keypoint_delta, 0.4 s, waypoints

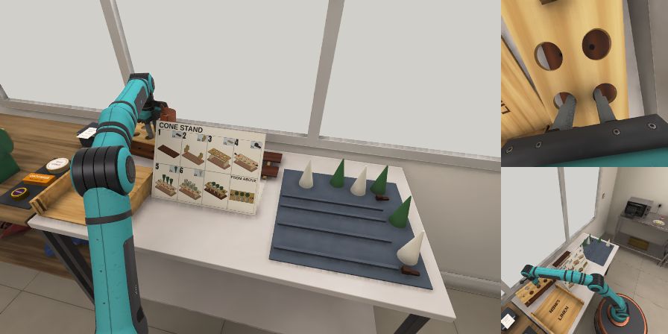R -433 603 1032, 0 100 0, 35 0 94, 33. Camera 700, 0 61 79, 100 -1 0

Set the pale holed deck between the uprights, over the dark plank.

R499503500494499478510499521
